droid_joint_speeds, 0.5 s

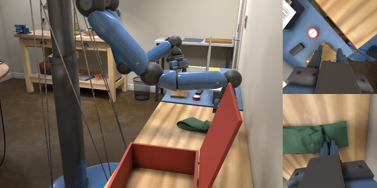R joints 5 35 60 1 -100 -76, 619 -257 22, -8 3 -100, 94 -32 -8, 9. L joints -3 7 117 12 -112 -60, 484 150 102, 18 -21 -96, -93 -36 -9, 43. Torso joints 666. Base. Camera 321 -1274 544, -4 94 -34, 100 4 0

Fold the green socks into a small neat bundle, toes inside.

[-0.01, -0.05, 0.09, 0.00, -0.04, 0.01, 0.99, 0.00, 0.00, 0.00, 0.00, 0.00, 0.00, 0.54, 0.000, 0.000, 0.000, 0.000]
